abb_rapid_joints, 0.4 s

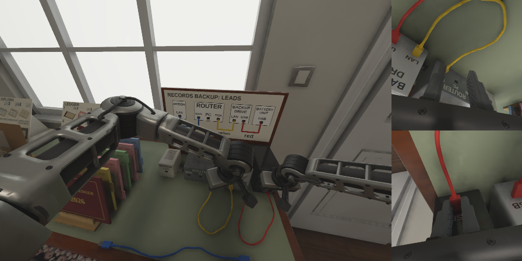R joints 91 30 -117 89 -108 51 -122, 540 -133 51, 35 7 -94, -20 98 0, 15. L joints 94 16 -106 103 -106 86 -54, 434 56 120, 27 21 -94, -60 80 1, 34. Torso joints 383. Base. Camera 125 30 521, 82 29 -50, 33 -94 0
T_ROB_R: MoveAbsJ [91.3,30.3,-117.0,89.3,-107.9,50.8,-122.3], vmax, fine, tool0;
T_ROB_R: g_MoveTo 14.9;
T_ROB_L: MoveAbsJ [94.2,16.4,-106.3,103.5,-106.2,86.3,-54.0], vmax, fine, tool0;
T_ROB_L: g_MoveTo 33.9;
Set_torso [383.0];
Set_base [0.0,0.0,0.0];

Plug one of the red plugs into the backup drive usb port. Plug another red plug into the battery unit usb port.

T_ROB_R: MoveAbsJ [90.8,29.4,-116.7,87.0,-107.6,50.1,-123.4], vmax, fine, tool0;
T_ROB_R: g_MoveTo 0.0;
T_ROB_L: MoveAbsJ [94.1,16.4,-106.3,103.1,-106.2,86.2,-54.3], vmax, fine, tool0;
